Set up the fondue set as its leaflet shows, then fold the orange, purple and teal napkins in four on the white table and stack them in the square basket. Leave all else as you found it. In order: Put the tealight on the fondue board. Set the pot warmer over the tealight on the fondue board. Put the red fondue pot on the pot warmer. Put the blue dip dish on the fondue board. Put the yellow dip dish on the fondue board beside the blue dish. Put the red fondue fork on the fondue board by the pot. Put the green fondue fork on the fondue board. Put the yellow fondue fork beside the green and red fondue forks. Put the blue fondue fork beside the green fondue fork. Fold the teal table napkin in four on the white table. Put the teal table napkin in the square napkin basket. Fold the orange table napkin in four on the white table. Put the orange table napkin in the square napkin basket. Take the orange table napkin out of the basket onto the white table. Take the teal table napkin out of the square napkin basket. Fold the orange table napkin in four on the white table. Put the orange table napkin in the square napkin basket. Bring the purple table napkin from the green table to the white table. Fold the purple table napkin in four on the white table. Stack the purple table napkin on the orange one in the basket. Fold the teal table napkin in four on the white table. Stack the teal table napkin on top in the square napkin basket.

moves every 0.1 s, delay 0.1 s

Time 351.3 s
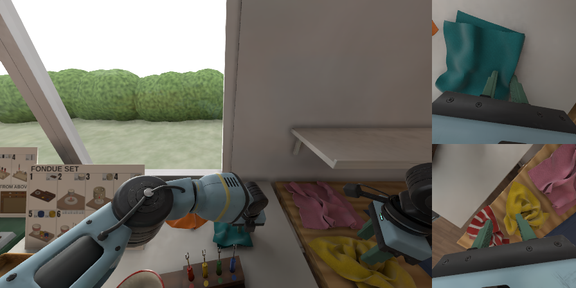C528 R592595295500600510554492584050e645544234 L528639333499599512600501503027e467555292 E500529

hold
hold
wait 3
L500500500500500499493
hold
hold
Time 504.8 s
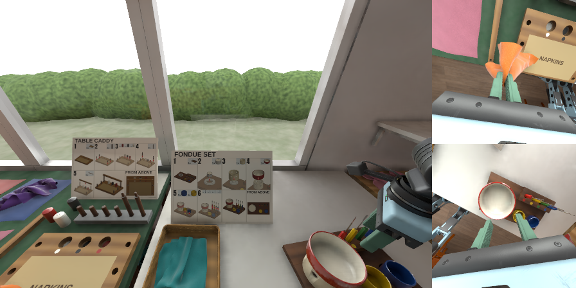C528 R587582294500600510570493571050e644539238 L329586281500600500600500500009e355548210 E500529

B499507500
B499504500
hold
hold
hold
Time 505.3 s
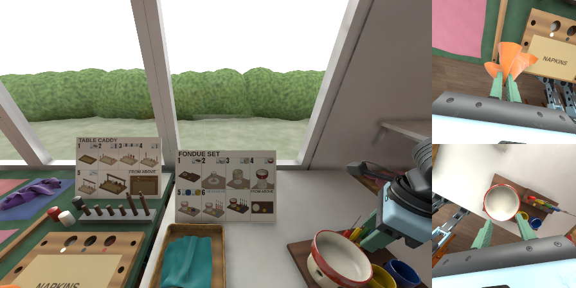C528 R587582294500600510570493571050e644539238 L329586281500600500600500500009e355548210 E500529

hold
hold
hold
hold
hold
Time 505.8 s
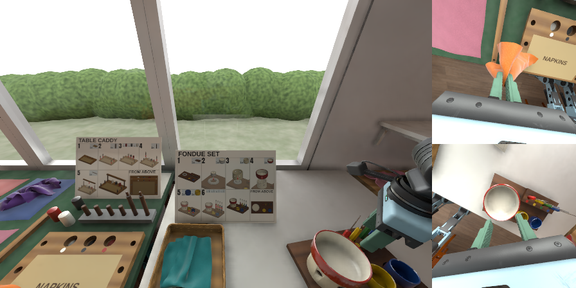C528 R587582294500600510570493571050e644539238 L329586281500600500600500500009e355548210 E500529

hold
hold
hold
hold
hold
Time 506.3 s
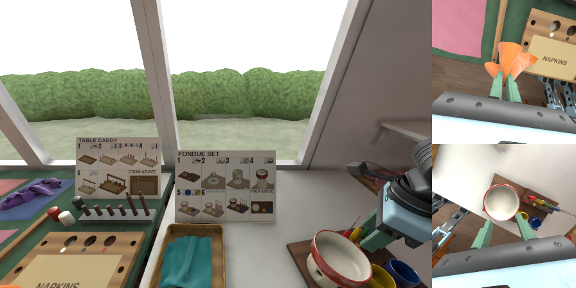C528 R587582294500600510570493571050e644539238 L329586281500600500600500500009e355548210 E500529

hold
hold
hold
hold
hold
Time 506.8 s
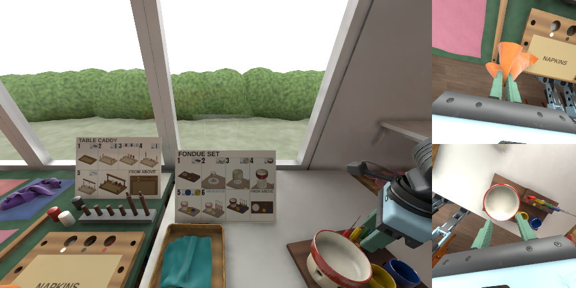C528 R587582294500600510570493571050e644539238 L329586281500600500600500500009e355548210 E500529

hold
hold
hold
hold
R489501502500498500500 L506500500500504500500
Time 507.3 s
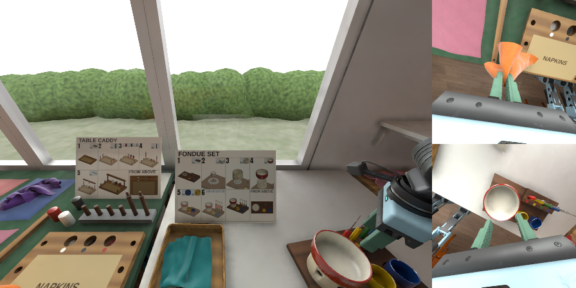C528 R587582294500600510570493571050e644539238 L329586281500600500600500500009e355548210 E500529

R477502504499496500500 L513499501500507500500
R467504505499494499500 L519499501500511500500
R461505507499492499497 L523499501500513500500
R457506507499491500500 L525499502500514500500
R458507507499492500500e477490538 L525499502500514499500
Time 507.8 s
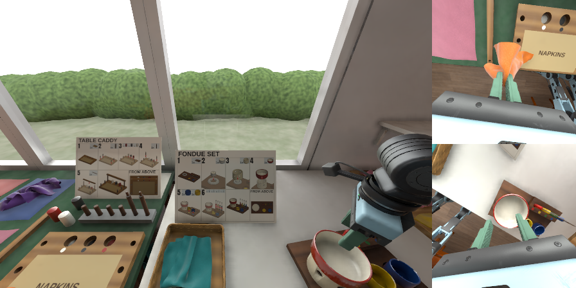C528 R574584296501600509563493577048e638536250 L337586281500600500599500485009e355549209 E500529

R458509507500492500500e474491536 L525499502500515499500
R458509508500491500500e470493536 L525499502500515499500
R458510508499491500500 L525498503500515500500
R458510508499491500497 L526498503500516500500
R459512508499491500497 L526499503500516500500
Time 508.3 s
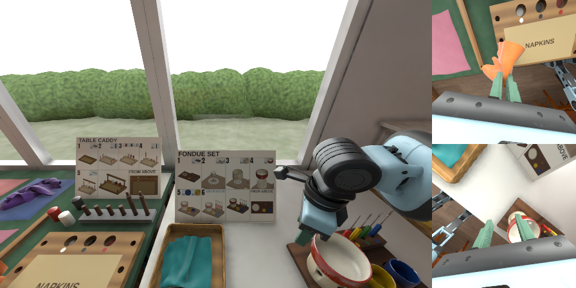C528 R551588300500600507550494586047e624532270 L350585282500600500591500458009e355549208 E500529

R459512508499491500500 L526498503500516499500
R459513508499491500500 L526498504500516499500
R460513508499491499500e462502524 L525498504500516500500
R461513509499490499500e463502521 L524498504500517500500
R461514509499490500500e464505518 L523497504500517499500
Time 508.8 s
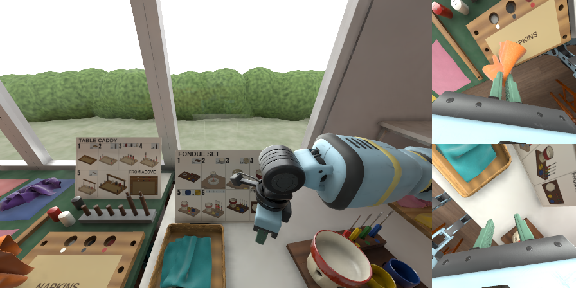C528 R528595304500600504535496594044e604534286 L365584284500600500574500433009e355548210 E500529

R461516509499490501500 L523497504500517499500
R462516510499490500500 L523497504500517500500
R463519510499490500500 L523497504500518500500
R464520509499490500500 L523497505500518500500
R468521507499490500500 L524498505500518499500
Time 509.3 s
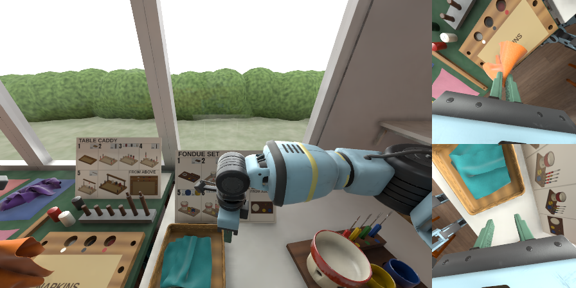C528 R508604309500600502517498599044e583539295 L377583287500600500549500413009e355546216 E500529

R472522507500490500500 L524499505500517499500
R478523505500492500500e476512503 L523499505500517500500
R483526503499495500500e480512502 L524499505500517500500
R487529503500497501500 L524499506500517499500
R489532502 L524500506500517499500
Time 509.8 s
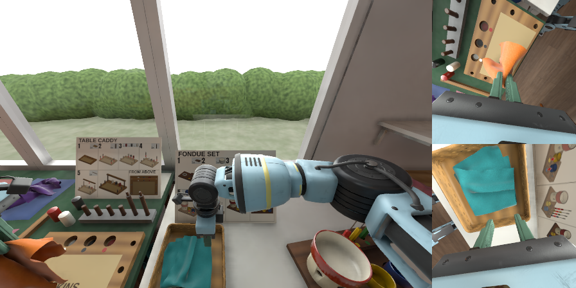C528 R494616312500600500501500600044e568547297 L390582289500600500518500402009e355545223 E500529

R493526501 L518500505500513500500
R496518500 L512500503500509500500
R498509500 L506500501
R500503500
hold
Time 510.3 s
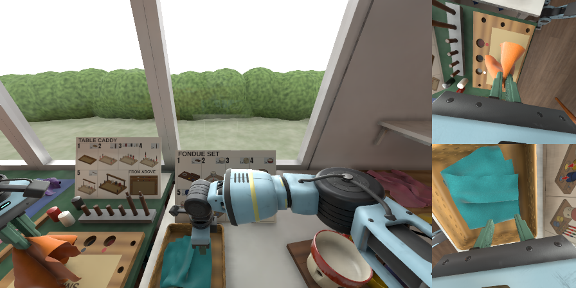C528 R490628313500600500500500600044e564554297 L398581292500600500497500400009e356543229 E500529

hold
hold
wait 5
R500504500
R500508499
R500512499
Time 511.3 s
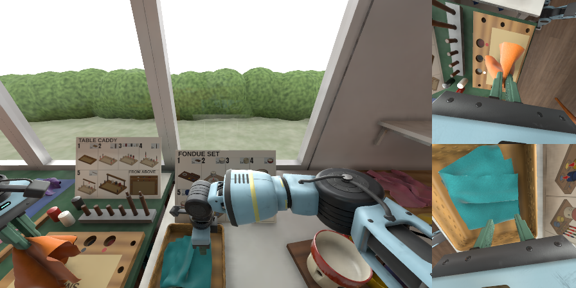C528 R490629313500600500500500600044e564554297 L398582292500600500497500400009e356544229 E500529

R500514499
R500516499
R500515499
R500512499
R500507500e497500500
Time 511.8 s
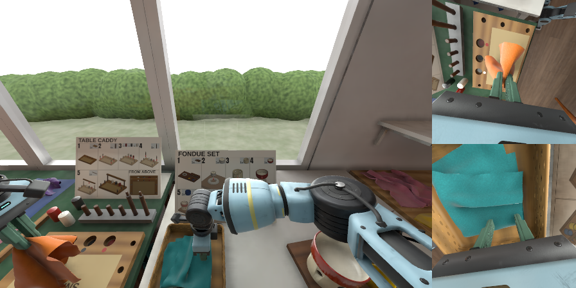C528 R490636312500600500500500600044e563559296 L398582292500600500497500400009e356543229 E500529

R500503500
hold
hold
R500502500
R500503500
hold
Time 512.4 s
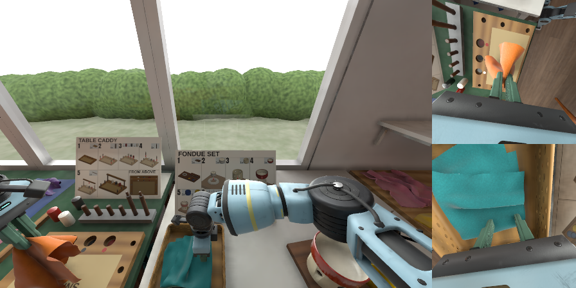C528 R490638312499600500500500600044e563559296 L398582292500600500497500400009e356544229 E500529

hold
hold
R500502500
R500503500
R500503500
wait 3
R505503500
R510503499
R513503500
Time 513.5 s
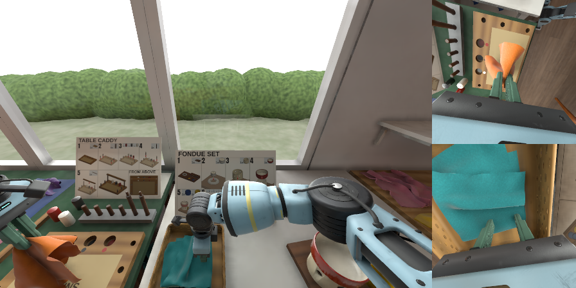C528 R491639312499600500500500600044e563560296 L398582292500600500497500400009e356544229 E500529

R512503500
R508503500
hold
hold
hold
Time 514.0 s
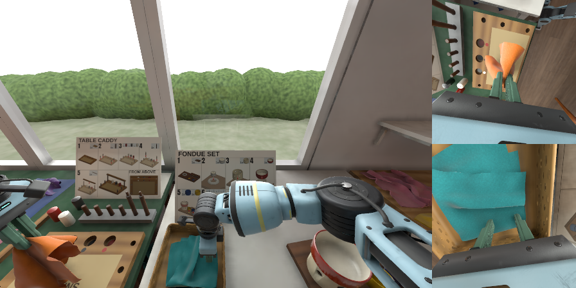C528 R495639312499600500500500600044e567559296 L398582292500600500497500400009e356544229 E500529

R500500500
R499498500
R495498500
R491498500
R488499500
R488500500
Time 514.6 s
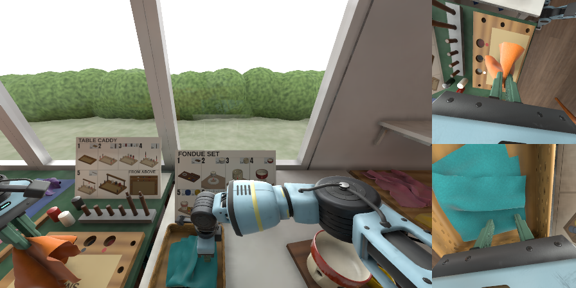C528 R493638312499600500500500600044e565559296 L398582292500600500497500400009e356544229 E500529

R488500500
R489500500
R488500500
R488501500
R488500500
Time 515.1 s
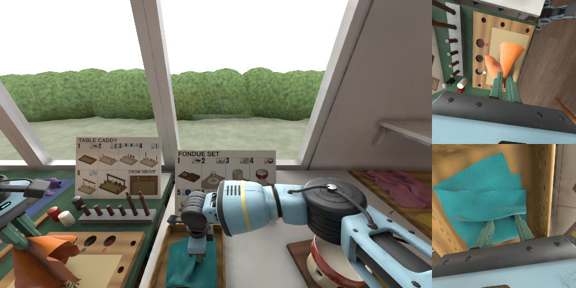C528 R486638312500600500500500600044e559560296 L398582292500600500497500400009e356544229 E500529

R489500500
R489500500
R489500500e487498499
R488500500
R489500500
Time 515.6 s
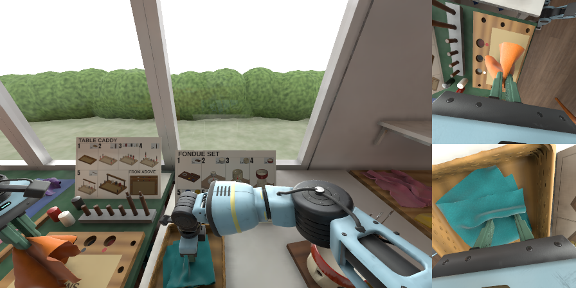C528 R480638312500600500500500600044e553561295 L398582292500600500497500400009e356543229 E500529

R491500500
R494500501
hold
hold
hold
